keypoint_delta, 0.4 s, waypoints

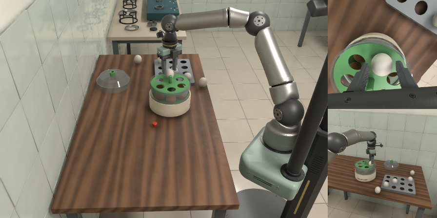R 28 698 1254, 0 100 0, 80 0 60, 50. Base. Camera 872, 0 60 80, 100 0 0

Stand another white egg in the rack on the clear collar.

R507476548485500488514500510 B500500500
